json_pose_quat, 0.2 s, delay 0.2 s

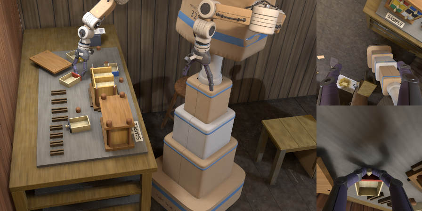R 479 -530 35, 34 6 -94, -17 99 0, 9, tips 0 -13 146, 0 13 147. L 360 195 322, 0 0 -100, 0 -100 0, 126, tips 0 75 146, 0 -74 147. Base. Camera 1421 1021 1205, -56 -56 -61, -73 69 4
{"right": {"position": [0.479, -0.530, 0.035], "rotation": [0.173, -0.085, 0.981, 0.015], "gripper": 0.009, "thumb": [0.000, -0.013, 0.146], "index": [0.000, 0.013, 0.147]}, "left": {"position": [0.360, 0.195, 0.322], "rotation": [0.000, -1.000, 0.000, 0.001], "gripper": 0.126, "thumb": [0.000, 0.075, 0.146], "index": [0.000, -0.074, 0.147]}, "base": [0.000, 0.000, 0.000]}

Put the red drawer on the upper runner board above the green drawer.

{"right": {"position": [0.479, -0.529, 0.044], "gripper": 0.000, "thumb": [0.000, 0.009, 0.134], "index": [0.000, -0.019, 0.127]}}
